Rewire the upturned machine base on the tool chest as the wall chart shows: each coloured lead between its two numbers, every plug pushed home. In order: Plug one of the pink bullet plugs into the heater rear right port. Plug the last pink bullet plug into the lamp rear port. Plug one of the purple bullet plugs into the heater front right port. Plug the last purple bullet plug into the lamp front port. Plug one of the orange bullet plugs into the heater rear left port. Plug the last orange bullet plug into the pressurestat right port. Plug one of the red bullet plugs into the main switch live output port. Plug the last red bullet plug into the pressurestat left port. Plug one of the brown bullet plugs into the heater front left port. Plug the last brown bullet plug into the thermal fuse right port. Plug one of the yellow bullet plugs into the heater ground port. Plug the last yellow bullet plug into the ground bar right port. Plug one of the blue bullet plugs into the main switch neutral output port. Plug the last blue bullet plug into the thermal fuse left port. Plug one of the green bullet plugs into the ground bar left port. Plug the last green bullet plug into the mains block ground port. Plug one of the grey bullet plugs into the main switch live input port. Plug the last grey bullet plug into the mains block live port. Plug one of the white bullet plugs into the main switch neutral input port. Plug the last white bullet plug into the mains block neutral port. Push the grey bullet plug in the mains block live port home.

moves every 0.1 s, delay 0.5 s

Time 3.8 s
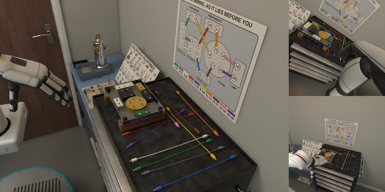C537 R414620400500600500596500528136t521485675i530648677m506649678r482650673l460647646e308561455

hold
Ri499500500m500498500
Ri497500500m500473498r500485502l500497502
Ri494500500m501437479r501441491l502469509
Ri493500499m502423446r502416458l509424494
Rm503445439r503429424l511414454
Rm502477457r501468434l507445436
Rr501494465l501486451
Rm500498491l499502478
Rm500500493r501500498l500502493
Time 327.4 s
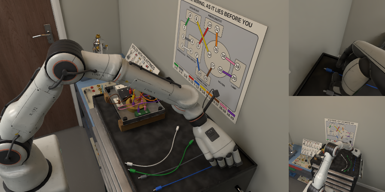C537 R579680394540590515542497409008t524546654i525588657m509562605r486557594l469555585e445578392

R501507500t500502499i500497499m500500498r500500498l500500498
R500505500t500500501i500499500m500500501r499500500l500501500
Rt500501500i500499500m500500501r500499500
R499502499t500502500i500497500m500501499r500500498l501500499
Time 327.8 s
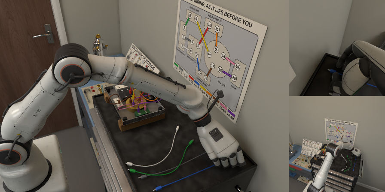C537 R584683395540591514540497408006t525547654i525587656m509562604r486557593l470556584e449581393

Rm500500495r500500496l501501496
Rt500504499i501495498r500500496
Rt500504499i501496498m500500495r500500496l501501496
Rt500504500i501497499m500500496r500501496l501501497
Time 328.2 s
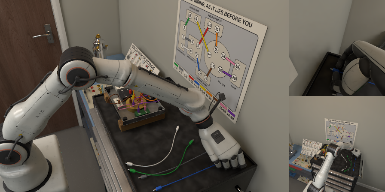C537 R585686395540591514539497408003t525549653i525586656m509561604r485557593l470556584e452584394

Ri500498500m500500496r500501496l500501497
Rt499503500i500497500m500500496r500501496l500501497
Rm500500496r500501496l500501497
R499497499t500504499i501496499m500500496r500501496l500501497
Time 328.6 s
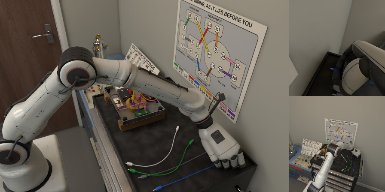C537 R585686395540591514539497408000t525551653i526581655m509561600r486557589l470557580e452584394

R499493499m500501496l500501497
R499489499r499502498
R499487499t500502500i500498500m500502498
R499485500t500501500i500499500m500501502r499502501l501499501
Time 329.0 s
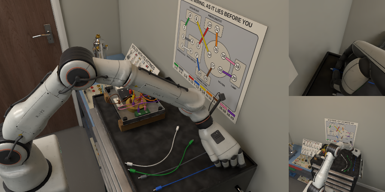C537 R585686395540591514539497408000t525553653i526580655m509561595r486558585l470558577e452584394

R499484500m500500503r500500502l501498502
R499489500t500502500i500498499m500499504r500500503l501498503
hold
hold
